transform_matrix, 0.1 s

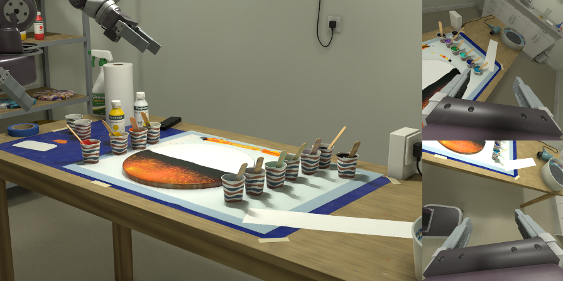R 387 -42 1100, 21 61 -77, 90 19 40, 94. L 301 422 1171, 76 30 -57, 48 -85 20, 94. Camera 1573 -758 1405, -64 72 -27, 74 67 -1
right matrix: -0.387 0.897 0.212 0.387 0.772 0.190 0.606 -0.042 0.504 0.398 -0.767 1.100; gripper: 0.094
left matrix: 0.429 0.485 0.762 0.301 0.428 -0.852 0.301 0.422 0.796 0.197 -0.573 1.171; gripper: 0.094

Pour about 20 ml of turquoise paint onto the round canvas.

right matrix: -0.387 0.897 0.212 0.388 0.773 0.190 0.606 -0.042 0.503 0.398 -0.767 1.100
left matrix: 0.230 0.661 0.715 0.315 0.673 -0.638 0.374 0.459 0.703 0.395 -0.591 1.157
